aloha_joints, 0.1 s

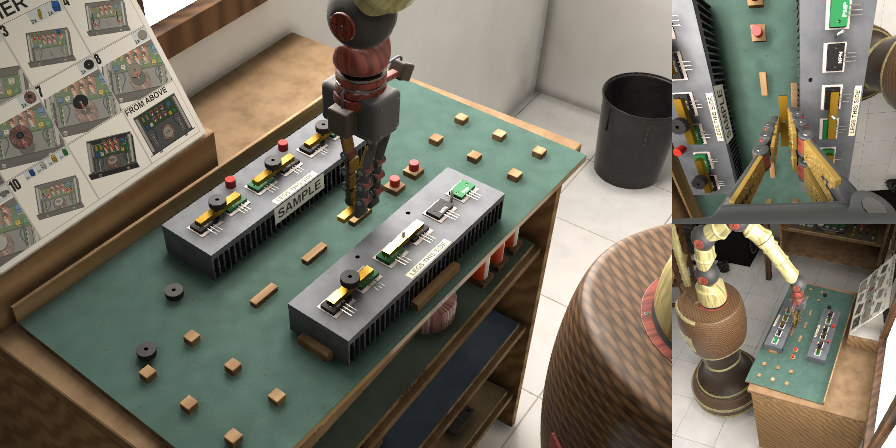R joints 52 5 39 100 1 35 -86, 334 -384 108, 1 0 -100, -55 83 -1, 11. Torso joints 213. Base. Camera 616 502 890, -20 -72 -67, -96 28 -2
[0.908, 0.096, 0.680, 1.737, 0.016, 0.619, -1.503, 0.09, 0.213, 0.000, 0.000, 0.000]

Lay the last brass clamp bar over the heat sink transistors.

[1.001, 0.018, 0.687, 1.816, 0.008, 0.619, -1.590, 0.00, 0.213, 0.000, 0.000, 0.000]
